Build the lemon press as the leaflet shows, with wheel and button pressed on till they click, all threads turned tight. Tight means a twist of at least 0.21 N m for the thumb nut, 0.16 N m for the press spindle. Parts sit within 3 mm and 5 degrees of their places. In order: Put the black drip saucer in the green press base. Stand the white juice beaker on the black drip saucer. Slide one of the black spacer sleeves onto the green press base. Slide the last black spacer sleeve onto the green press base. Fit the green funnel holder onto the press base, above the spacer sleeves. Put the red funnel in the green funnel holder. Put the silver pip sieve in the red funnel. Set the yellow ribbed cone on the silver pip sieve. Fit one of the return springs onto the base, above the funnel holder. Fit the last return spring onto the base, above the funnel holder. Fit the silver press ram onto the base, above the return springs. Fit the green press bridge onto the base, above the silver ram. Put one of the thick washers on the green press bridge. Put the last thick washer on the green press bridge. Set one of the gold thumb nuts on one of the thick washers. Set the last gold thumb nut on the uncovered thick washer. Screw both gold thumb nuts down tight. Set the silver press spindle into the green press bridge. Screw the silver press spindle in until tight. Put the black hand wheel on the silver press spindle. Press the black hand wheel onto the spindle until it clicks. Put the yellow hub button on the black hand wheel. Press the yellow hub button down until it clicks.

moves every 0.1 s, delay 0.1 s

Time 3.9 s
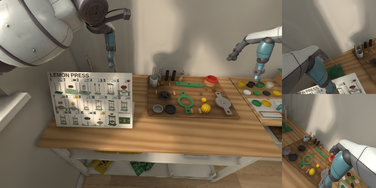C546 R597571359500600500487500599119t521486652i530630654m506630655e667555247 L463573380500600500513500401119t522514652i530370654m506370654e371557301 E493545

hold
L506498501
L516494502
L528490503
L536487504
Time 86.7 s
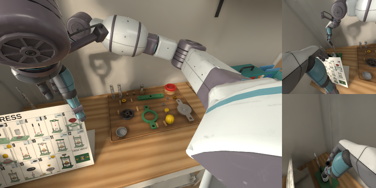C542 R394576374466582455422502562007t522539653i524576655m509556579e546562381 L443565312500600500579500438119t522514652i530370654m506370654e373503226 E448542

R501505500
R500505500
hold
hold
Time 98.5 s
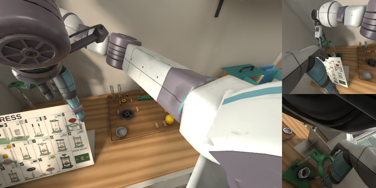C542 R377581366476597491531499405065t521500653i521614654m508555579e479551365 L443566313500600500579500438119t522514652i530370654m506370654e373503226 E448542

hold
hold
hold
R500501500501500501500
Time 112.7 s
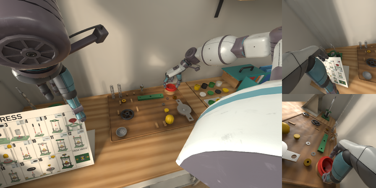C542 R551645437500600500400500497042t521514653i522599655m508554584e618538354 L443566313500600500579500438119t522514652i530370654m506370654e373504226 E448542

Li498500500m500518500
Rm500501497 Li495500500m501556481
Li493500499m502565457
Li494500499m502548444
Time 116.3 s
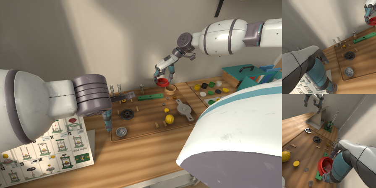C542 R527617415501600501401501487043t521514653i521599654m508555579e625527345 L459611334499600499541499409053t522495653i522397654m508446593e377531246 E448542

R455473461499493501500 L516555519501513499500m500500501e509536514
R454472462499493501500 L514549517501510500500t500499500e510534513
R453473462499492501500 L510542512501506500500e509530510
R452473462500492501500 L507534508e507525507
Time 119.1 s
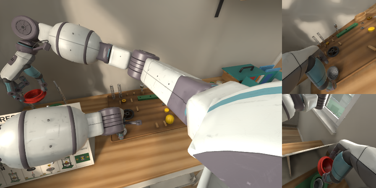C542 R378594356501600499437500422043t521514653i521599654m508555579e497569371 L469647345499600499520500402050t522491653i521394654m508446593e384554256 E448542

R498545522501500501500
R500537515
R501528509
R501519504
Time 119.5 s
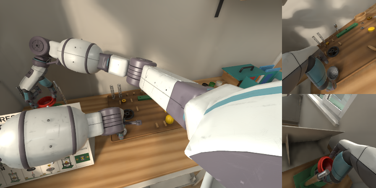C542 R375613365500600499438500421043t521514653i521599654m508555579e496576368 L469647345499600499520500402050t522491653i521394654m508446593e384554256 E448542

R501509502
R501503501t500516499
hold
hold
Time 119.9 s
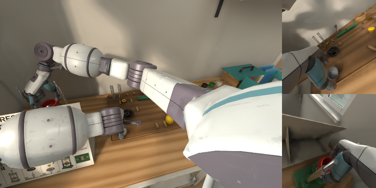C542 R375618366500600500438500421043t521514653i521599654m508555579e496578368 L469647345499600500520500402050t522491653i521394654m508446593e384554256 E448542

hold
R501501500 L500508500
R501502501500500499500 L500516499t500499500i500502500
R500502501 L500516499501500499500t500495500i500506500
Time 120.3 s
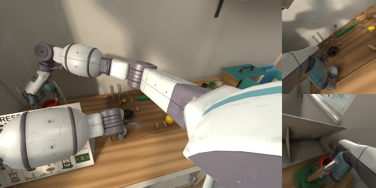C542 R376619366500600500438500421043t521514653i521599654m508555579e496579368 L469649345499600499520500402050t522491653i521394654m508446593e384555256 E448542

R499501500 L500511500
R500506500 L500507500t500495500i500505500
R501511500 Lt500496500i501505500e501497502
R501515500 Lt500496500i501505500
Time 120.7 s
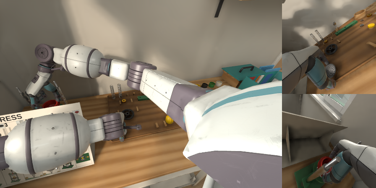C542 R376621366501600500438501421043t521514653i521599654m508555579e496579368 L469654345500600500520500402042t522485653i521400654m508446593e385560255 E448542

R500516500e501504499 Lt500496500i500505500
R499516500e501503499 Lt500496500i500504500
R500512500 Lt500496500i500504500
R500507500 Lm500500499
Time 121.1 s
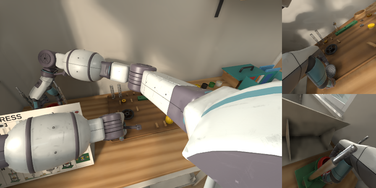C542 R376627366501600500438501421043t521514653i521599654m508555579e496581367 L469653345500600500520500402036t522482653i522405654m508446593e385559255 E448542

Lt500491499i501509499m500500496
Lt501486498i502514498
Lt501487498m500500496
Rt501512499i502489499 L499499500t501485498i502515498m500500496
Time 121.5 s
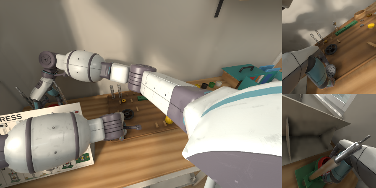C542 R375628366501600500438501421043t521514653i521599654m508555579e496582367 L469653345500600500520500402033t521480653i522406654m508446589e385559256 E448542

R501503499t500504500i500496500 L499492500m500500496
R501503498t500499500i500501500 L500483500m500500496
L499473498m500500496
R500502500t500499500i500501500 L497465495e494475496
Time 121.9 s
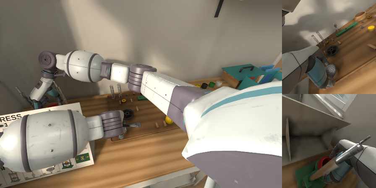C542 R376628366501600500438501421044t520513653i521600654m508555579e496582367 L469648345500600501520500402033t522480653i522406655m508446584e384557255 E448542

R500494500t500499500i500501500 L493455490m500500496e490466491
R500484500t500497500i500503500 L490447486e487461485
R501472500500498501500t501493500i501508500m500499504 L485442484e485458479
R502462500501495501500i501508500m500499508 L481439484m500499499e485456475
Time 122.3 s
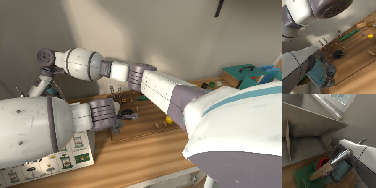C542 R376623366501600500438500421048t520511653i521602654m508555579e497580367 L465628340500600501520501402033t522480653i522406655m508446580e380544250 E448542

R504452502502492502500t500497500i500505500m500498509 L478439486499499500500e484457471
R506445504502489503500t500502500i500497500m500500510 L475439488499498500500e487459470
R511440508502486505500t500505500i500494500 L472440491499497500500e488461468
R517440511503485505500i500494500 L469441494499496500500e490461467
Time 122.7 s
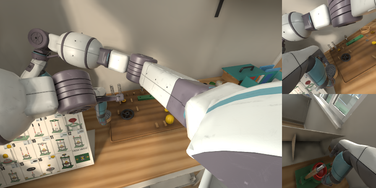C542 R378602367496600503450500413052t521507653i521606654m508554591e496572370 L455601334500600501522501403034t522480653i522406655m508445579e373525238 E448542

R526444514503483505500t501504500i500495500 L466443497499496500500e492465468
R534449517502482506500t501504500 L463444500499495500500
R542463518501483506500 L459448503499494500500e496474472
R549478518501484505500t500500499i500499500 L457452508500495500500e497479475
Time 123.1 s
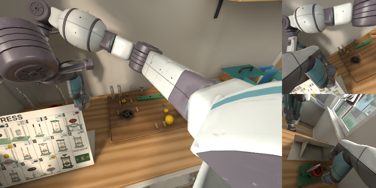C542 R389579374485599505473500404044t522513653i521601654m508554593e500562374 L440578334500600500529500404034t522480653i522406655m508445579e369512225 E448542

R556490517501485504500t500504500i501495500m500500499 L454454513500495500500e498483479
R562499513500485505500t500501500i500500501m500501500 L451457516500495501500e500486486
R565512507500487504500t500502500i500501500m500500501 L449466519500496501500e500493492
R565517502500489503500m500500501 L446471524e500497497
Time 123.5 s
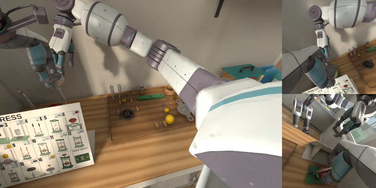C542 R414575379476597502495501400041t522515653i522599655m508555593e519562379 L419558339500600500536500407034t522480653i522406655m508445579e368503215 E448542

R564522498499493501500 L444482528500499500500e500504504
R562522496 L443493531e500508509
R561525493 L447510532e500515515
R561522492 L452521532e500519517
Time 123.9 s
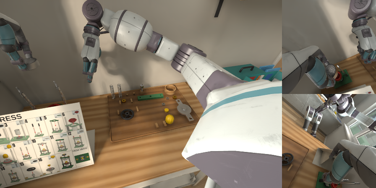C542 R441584378473596501503502400041t522516653i522600654m508554593e547566380 L395552351501600499537499407034t522480653i522406655m508445579e368505216 E448542

R563524490 L460539529e499527520
R563521489 L468549525e498530518
R562520489e569475481 L478559519e498533514
R563521489 L485566512e497534511
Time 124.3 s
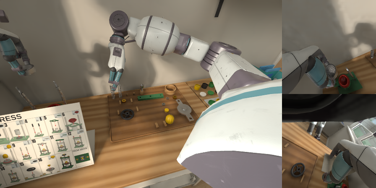C542 R468592374474596501503501400041t522516653i522600654m508554593e577562375 L379568363501600499537499407034t522480653i522406655m508445579e368514224 E448542

R563517490 L492564508e497532506
R564519489 L497569504e497535506
R563518491 L500566502e498534505
R562517493 L501557501e499529503
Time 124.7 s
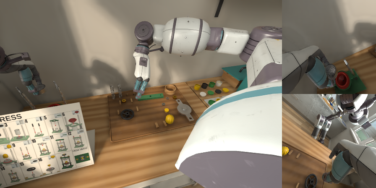C542 R495601370474597500504501400041t522516653i522600654m508554593e605545363 L375597366500600499537499407034t522480653i522406655m508445579e367529228 E448542

R562520494 L501549499e500523504
R561524495 L501541498
R558529498 L501527500
R552535500 L500519500
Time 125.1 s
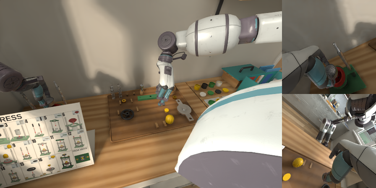C542 R521611367474596500504501400041t522516653i522600654m508554593e621523349 L375617366500600500537500407034t522480653i522406655m508445579e366540229 E448542

R541542502 L500510501
R529546502 L500503501
R517542501
R508536501
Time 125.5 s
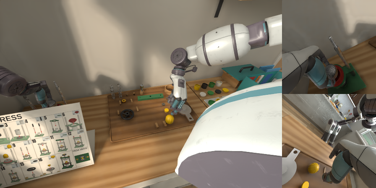C542 R537629368474596499504500400041t522516653i522600654m508554593e624517344 L375621366500600500537500407034t522480653i522406655m508445579e367544229 E448542

R503527500
R501519500
R500509500
R500503499
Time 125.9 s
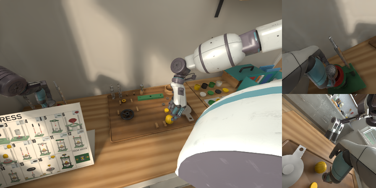C542 R539640368474597499504500400041t522516653i522600654m508554593e622521347 L375621366500600500537500407034t522480653i522406655m508445579e367544229 E448542

hold
hold
hold
R499508500 L500502499
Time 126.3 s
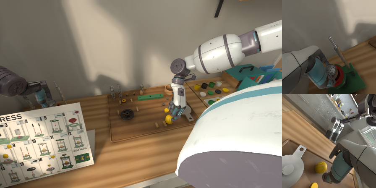C542 R539640368474597499504500400041t522516653i522600654m508554593e622521347 L375621366500600500537500407034t522480653i522406655m508445579e367544229 E448542

R499516500 L500503499
R500520501 L500503499501500499500
R500520501t500502500i500498500 L500502500
R500516500t500505500i500495500 L500505500500500500500
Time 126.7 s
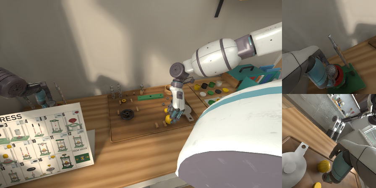C542 R539647368474597499504500400041t522516653i522600654m508554593e621524349 L375622366501600501537501407034t522480653i522406655m508445579e366544228 E448542

R500511499501500499500 L500509500
R500506500t500504500i500495500 L500512500
Rt500504500i500495500 L500511500t502486498i501515498
hold
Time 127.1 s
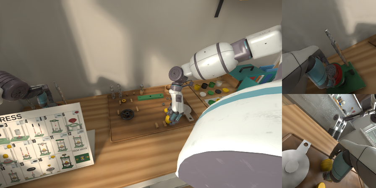C542 R539651368475597500504501400033t522521653i522594654m508554593e619527351 L375626366500600500537500407034t522480653i522406655m508445579e367547229 E448542

Rt500503500i500496500 L500501500
Rt500503500i500496500
Rt500499500i500499500
Rt500504499i500496499m500500499
Rt501510499i501491499m500499496
Rt501514498i502487498
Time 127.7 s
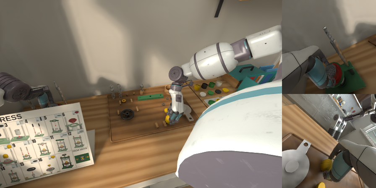C542 R539651368475597500504501400030t521523653i522591655m508554593e619527351 L375626366500600501537500407034t523480653i521407655m508445579e367548229 E448542

Rm500500496
Rt501514498i502486498m500500496
Rm500500496
Ri502486497m500500496
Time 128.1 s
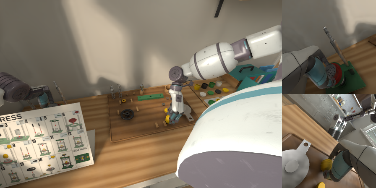C542 R539651368475597500504501400026t522525653i522589655m509554588e619527351 L375627366500600501537500407034t523480653i521407655m508445579e367548229 E448542

R500499500m500500496 Lt500489499i501511499
R500492500 Lt500496500i500504500
R500484500m500500496 Lt500501500i500500499
R498474500 Li500499500
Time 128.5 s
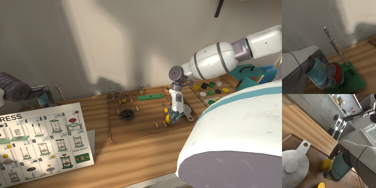C542 R539650368475597500504501400026t522525653i522589655m509554583e620526351 L375627366500600501537500407035t523480653i521406655m508445579e367548229 E448542

R494466500e508490490 L500499499t500501500
R484460500m500502498 L500491500i500499500e500492501
R472458501 L501482500t500503500i500498500e499486498
R458461502 L503470499500498500500t500506500i500493500m500501504e499481498
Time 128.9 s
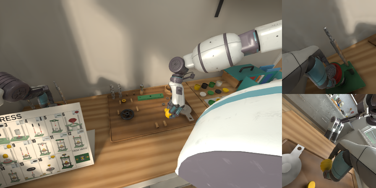C542 R535635368475597500504501400027t522525653i523589655m509555579e622522347 L375625365501600500537500407037t522482653i521404655m508445579e367546229 E448542

R447467501 L508466496499495500500t499505500i500493500m500501508e499480497
R441470502 L515455493500491500500m500502509e499472496
R440474502 L523452487499488500500m500500508e500469496
R439475502 L529448482499485500500m500499505e502464497
